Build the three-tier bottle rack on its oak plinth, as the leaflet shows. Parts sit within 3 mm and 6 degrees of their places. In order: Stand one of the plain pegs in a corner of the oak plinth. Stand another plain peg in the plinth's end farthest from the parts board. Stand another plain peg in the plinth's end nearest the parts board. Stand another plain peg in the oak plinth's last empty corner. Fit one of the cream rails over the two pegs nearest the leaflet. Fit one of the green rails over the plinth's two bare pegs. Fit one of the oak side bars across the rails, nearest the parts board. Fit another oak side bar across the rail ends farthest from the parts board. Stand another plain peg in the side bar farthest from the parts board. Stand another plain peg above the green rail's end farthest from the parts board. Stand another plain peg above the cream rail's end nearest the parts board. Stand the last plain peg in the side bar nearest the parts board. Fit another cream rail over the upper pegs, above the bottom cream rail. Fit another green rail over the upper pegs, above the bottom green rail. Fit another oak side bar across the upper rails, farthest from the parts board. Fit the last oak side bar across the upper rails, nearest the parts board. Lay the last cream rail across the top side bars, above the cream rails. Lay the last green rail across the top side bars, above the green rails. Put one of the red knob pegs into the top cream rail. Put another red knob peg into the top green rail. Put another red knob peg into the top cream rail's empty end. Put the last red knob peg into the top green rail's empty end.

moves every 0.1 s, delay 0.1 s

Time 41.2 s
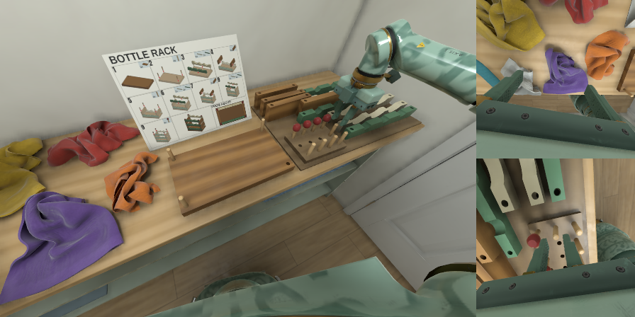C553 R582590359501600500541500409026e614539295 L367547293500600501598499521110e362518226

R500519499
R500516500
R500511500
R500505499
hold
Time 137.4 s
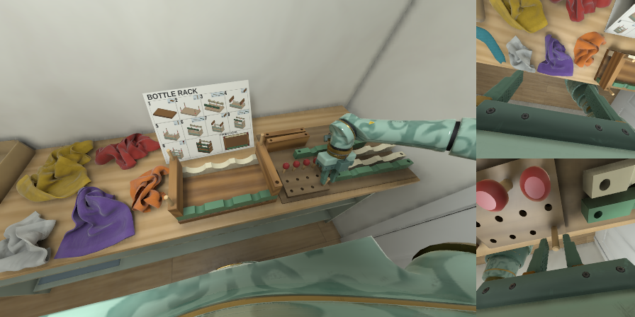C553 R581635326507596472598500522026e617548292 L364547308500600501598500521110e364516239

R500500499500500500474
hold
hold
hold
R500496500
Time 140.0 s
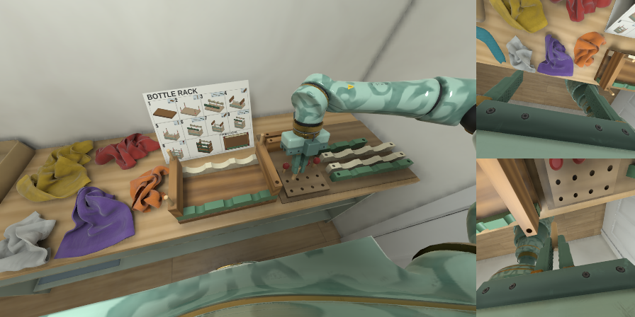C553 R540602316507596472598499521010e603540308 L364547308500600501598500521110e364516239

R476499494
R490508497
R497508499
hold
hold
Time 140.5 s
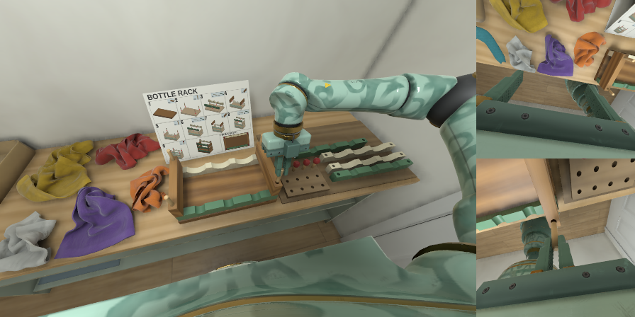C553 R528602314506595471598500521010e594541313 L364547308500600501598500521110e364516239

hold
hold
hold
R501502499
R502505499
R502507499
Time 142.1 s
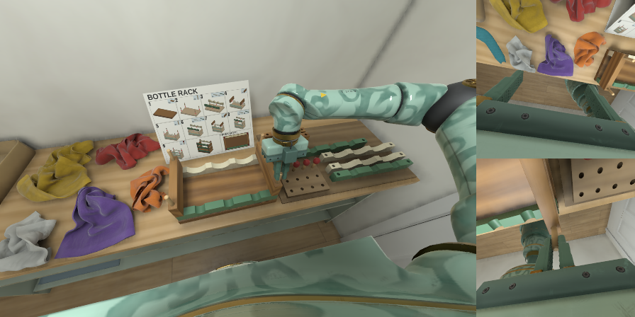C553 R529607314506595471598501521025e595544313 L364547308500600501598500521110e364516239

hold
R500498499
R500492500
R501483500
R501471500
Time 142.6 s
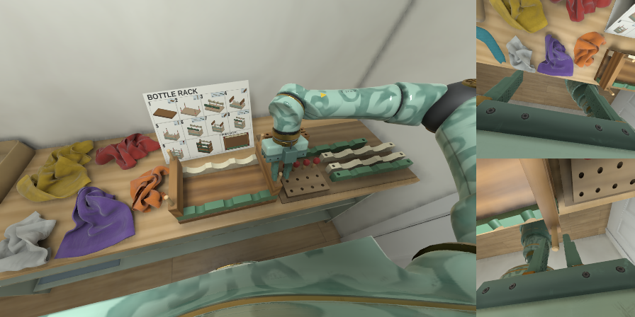C553 R529606314506595471598501521026e595544313 L364547308500600501598500521110e364516239

R500461499
R500460499
R501465499
R501474500
R500482500
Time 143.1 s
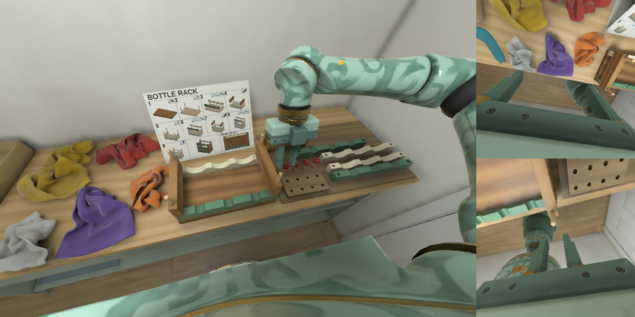C553 R529589314506596471598501521026e596535313 L364547308500600501598500521110e364516239

R500491500
hold
hold
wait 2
R500501499 L500500500
R500506499e500507501 L500505500e500506501
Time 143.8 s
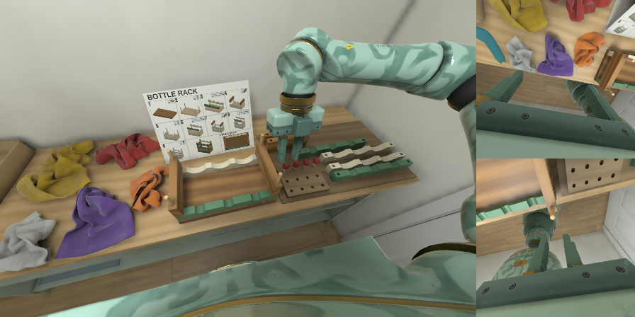C553 R529584314506595471598501521026e595532313 L364547308500600501598500521110e364516239

R500514500e500517503 L500514500e499515502
R500521501e500526505 L500522500e497524502
R500523501e500529505 L500524501e497526502
R501521500e501528505 L500522500e497525502
R501515499e501521504 L500514498e498518501
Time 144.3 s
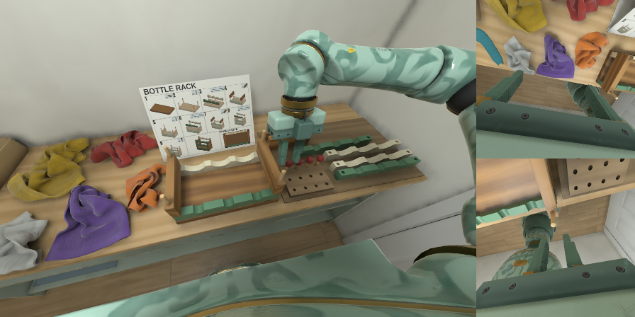C553 R529584312506595471598500521026e596534312 L364548306500600501598500521110e364517237

Re500511502 Le499509500
R500501498
hold
hold
R500500500
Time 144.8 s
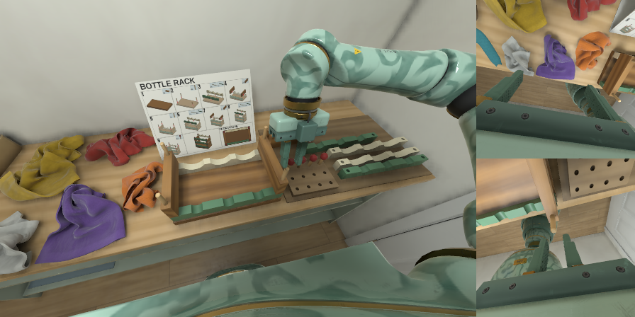C553 R530583310506595471598501521026e597535311 L364547304500600501598500521110e364517236

R501499501
R505496502501502500500 L501500499
R511494505502505500511
R521497511504509500500
R531502517505513500500
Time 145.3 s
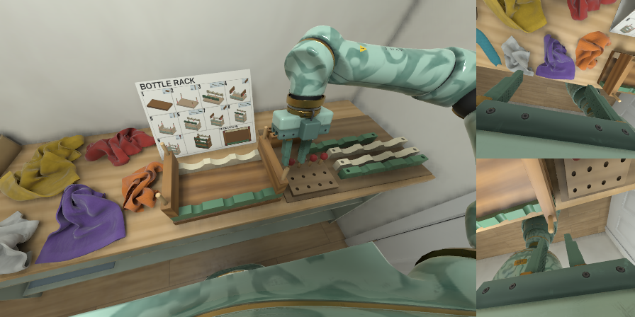C553 R532582311505596472598500518038e599534310 L365547304500600501598500521110e364517236

R537507521506516500500
R539510522507517500500
R540513522507518499500
R540514522507518499500
R541515522508518498500
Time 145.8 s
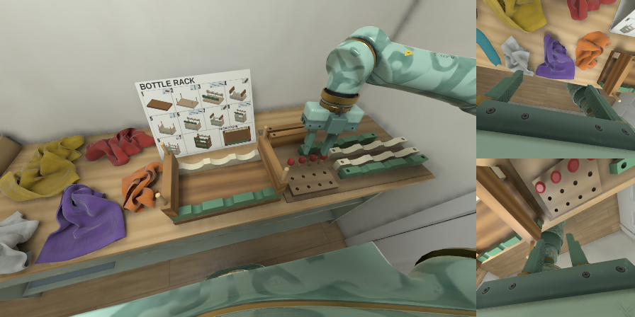C553 R550586322498598482599500490037e614536296 L365547304500600501598500521110e364517236

R541515522508518498500
R541514522507517497500
R542514523506517497500
R542515523506518496500
R541515522507518496500
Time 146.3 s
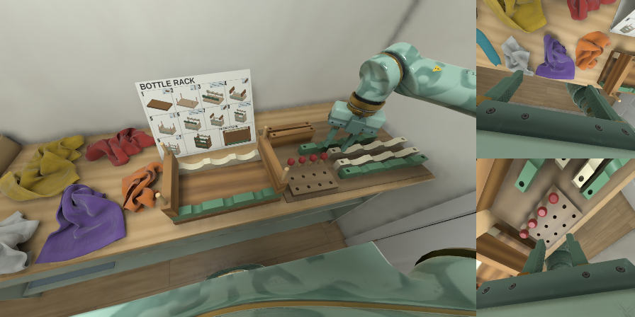C553 R572594334497600495591500458037e623539284 L365547304500600501598500521110e364517236

R541514522507517496500
R542514522506517495500
R542514522505518495500
R542514522505518495500
R541514521505518494500
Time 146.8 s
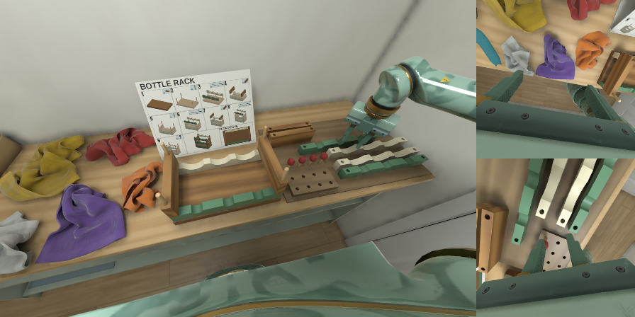C553 R595602345505600505573500431037e626540280 L365547304500600501598500521110e364517236

R542514521505518494500
R542515521505517494500
R541515521504517494500e493502513
R541514521504517493500
R541513521504517493500
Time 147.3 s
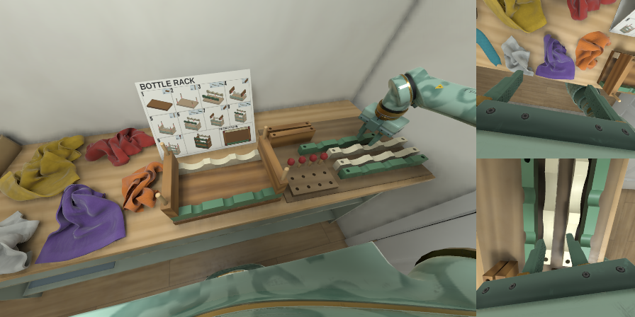C553 R617610356517598509547500412037e624543283 L365547304500600501598500521110e363517236

R536513518502515494500
R530513516502513495500
R520513511502509496500
R510512506501505497500
R503508502
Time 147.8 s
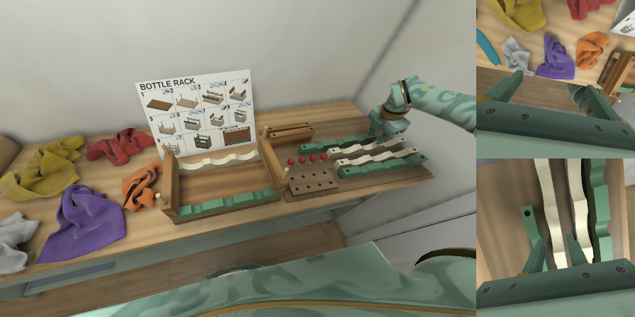C553 R635617365529596507523500403037e618546291 L365547304500600501598500521110e363517236

hold
hold
hold
hold
R499507499500501501500
R499514498
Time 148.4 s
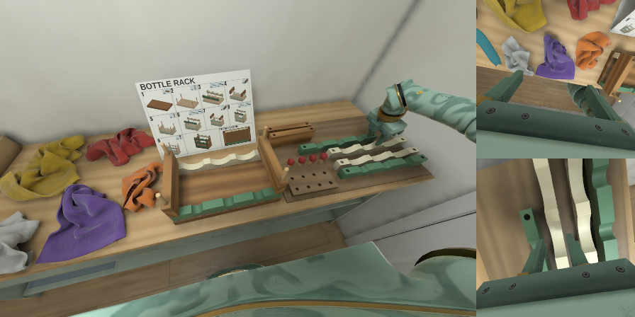C553 R636619366530595506522500402037e617548293 L365547304500600501598500521110e363517236

R500521499
R500524499
R499522499
R500515499
R500507500
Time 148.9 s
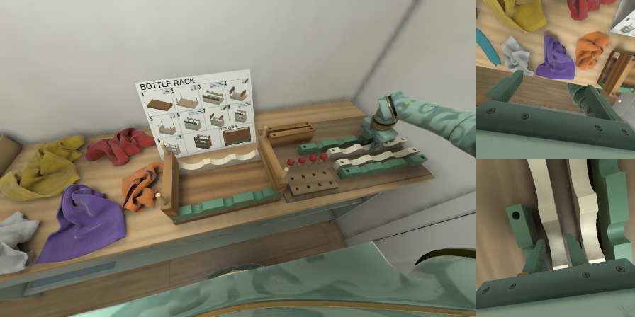C553 R636629365530595506521500402037e614552294 L365547304500600501598500521110e363517236

hold
hold
R500499499500500500463
hold
hold
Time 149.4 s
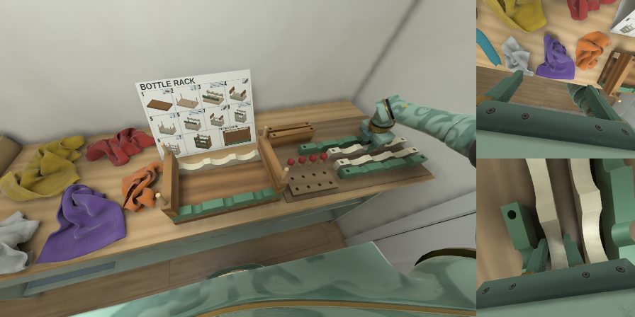C553 R636631365529595506521500402025e614553295 L365547304500600501598500521110e363517236

hold
R500499500
R500493500
R500486500
R500479500
R499476500
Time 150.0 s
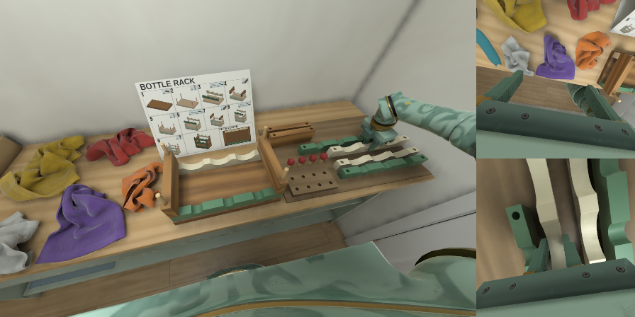C553 R636628365529595506521500402026e614552294 L365547304500600501598500521110e363517236

R500479500
R500485500
R500492499
hold
hold
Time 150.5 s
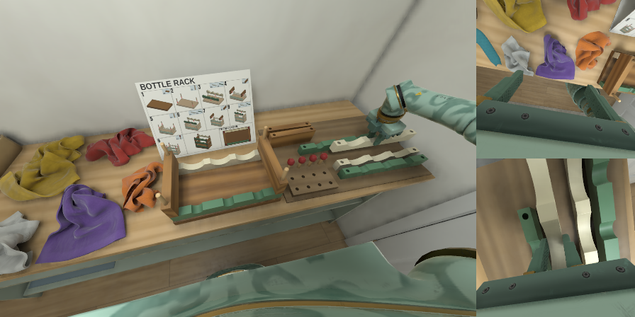C553 R636620365529595506521500402026e617548293 L365547304500600501598500521110e363517236

hold
R496492499
R489483498
R476474497
R465469495
R457467494
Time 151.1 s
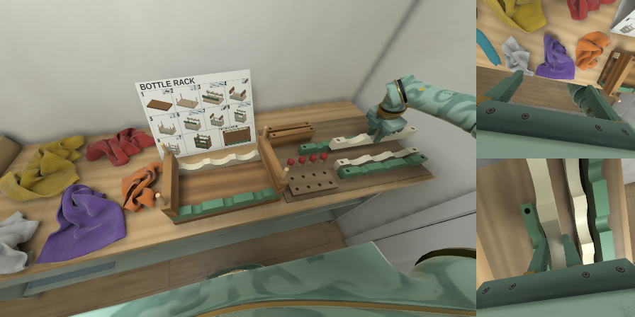C553 R631614365529595506521500402026e618546291 L364547304500600501598500521110e363517236

R453469493
R451471493500499500500
R450472493
R449472493
R449473493e489487514
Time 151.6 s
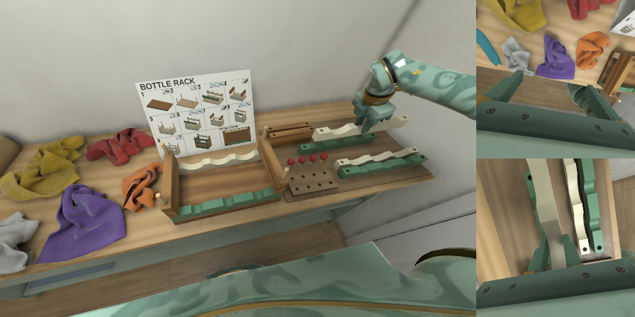C553 R606599361530595507521501402026e618540291 L365547304500600501598500521110e363517236

R449473493
R449473492
R449474492
R448476492
R446481492500499501500
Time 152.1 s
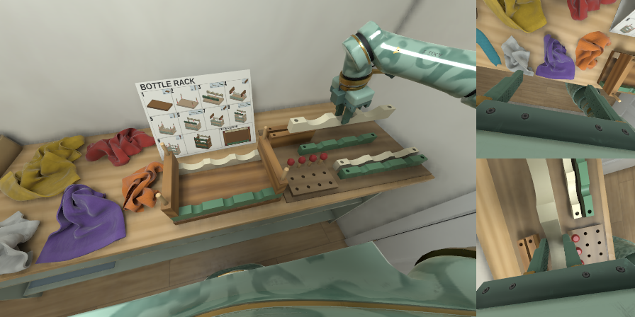C553 R580585358530595507521501402026e611534300 L365547304500600501598500521110e363517236

R444486492
R444492492e469488522
R444496491e465489522
R444498491500499500500
R444499491
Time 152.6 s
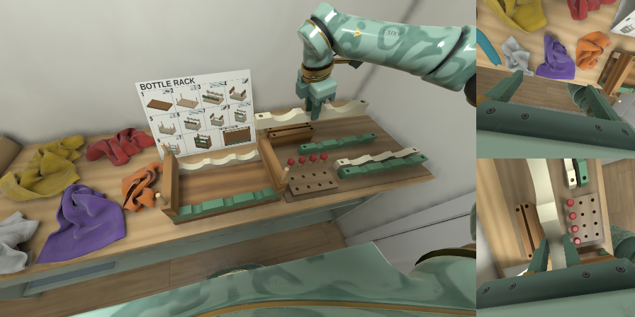C553 R551579353530595508522501402026e596528311 L365547304500600501598500521110e364517236

R443500492
R443500491e456495515
R444499491e454493512
R444498491500499501500e451497510
R443499491
